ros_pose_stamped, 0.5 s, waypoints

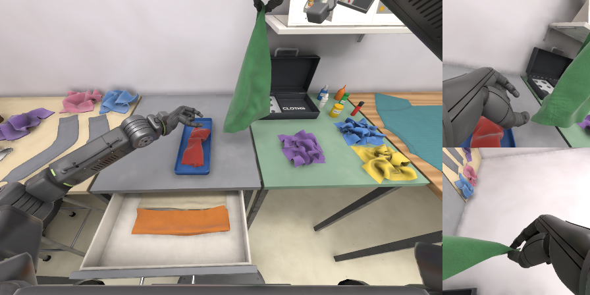R 596 -92 1212, 74 1 -67, 30 89 35, 0, tips 12 34 103, 15 45 104, 5 38 52, -9 36 47, -18 35 43. L 564 74 920, 16 -87 -47, -99 -10 -14, 18, tips 13 -18 104, 13 -60 105, 6 -36 62, -8 -34 55, -18 -33 50. Base. Head 0 49. Camera 132 0 1269, 66 0 -75, 0 -100 0
right_pose: {position: {x: 0.5958, y: -0.0917, z: 1.2115}, orientation: {x: 0.215, y: 0.887, z: 0.103, w: 0.395}}
right_gripper: {position: 0.0000}
right_thumb: {thumb_x: 0.0122, thumb_y: 0.0341, thumb_z: 0.1032}
right_index: {index_x: 0.0147, index_y: 0.0450, index_z: 0.1041}
right_middle: {middle_x: 0.0053, middle_y: 0.0378, middle_z: 0.0524}
right_ring: {ring_x: -0.0089, ring_y: 0.0359, ring_z: 0.0469}
right_little: {little_x: -0.0183, little_y: 0.0351, little_z: 0.0427}
left_pose: {position: {x: 0.5638, y: 0.0741, z: 0.9203}, orientation: {x: 0.612, y: -0.599, z: 0.421, w: 0.300}}
left_gripper: {position: 0.0180}
left_thumb: {thumb_x: 0.0125, thumb_y: -0.0177, thumb_z: 0.1039}
left_index: {index_x: 0.0127, index_y: -0.0604, index_z: 0.1053}
left_middle: {middle_x: 0.0055, middle_y: -0.0363, middle_z: 0.0623}
left_ring: {ring_x: -0.0083, ring_y: -0.0342, ring_z: 0.0553}
left_little: {little_x: -0.0176, little_y: -0.0330, little_z: 0.0500}
base: {forward: 0.0000, left: 0.0000, turn_left: 0.000}
head: {pan: 0.001, tilt: 0.852}

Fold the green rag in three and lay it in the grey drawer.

right_pose: {position: {x: 0.5962, y: -0.0918, z: 1.2117}, orientation: {x: 0.215, y: 0.887, z: 0.103, w: 0.395}}
right_thumb: {thumb_x: 0.0143, thumb_y: 0.0457, thumb_z: 0.0985}
right_index: {index_x: 0.0161, index_y: 0.0342, index_z: 0.0992}
right_middle: {middle_x: 0.0053, middle_y: 0.0378, middle_z: 0.0523}
right_ring: {ring_x: -0.0081, ring_y: 0.0353, ring_z: 0.0474}
right_little: {little_x: -0.0177, little_y: 0.0343, little_z: 0.0433}
left_pose: {position: {x: 0.5637, y: 0.0742, z: 0.9204}, orientation: {x: 0.612, y: -0.600, z: 0.421, w: 0.298}}
left_gripper: {position: 0.0179}
left_thumb: {thumb_x: 0.0127, thumb_y: -0.0175, thumb_z: 0.1040}
left_index: {index_x: 0.0127, index_y: -0.0605, index_z: 0.1052}
left_middle: {middle_x: 0.0055, middle_y: -0.0362, middle_z: 0.0618}
left_ring: {ring_x: -0.0083, ring_y: -0.0341, ring_z: 0.0547}
left_little: {little_x: -0.0179, little_y: -0.0330, little_z: 0.0494}
base: {forward: 0.0000, left: -0.0001, turn_left: 0.000}
